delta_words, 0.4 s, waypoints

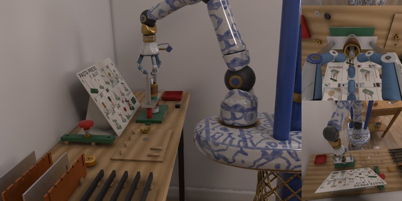R -13 272 1339, 0 100 0, -66 0 -75, 28, tips 0 -22 133, 19 11 133, -19 11 132. Base. Camera 1273, -1 29 96, 100 5 0

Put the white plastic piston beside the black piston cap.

R left 1 down 37 near 1 open 1t500500500i500500500m500500500 B500500500
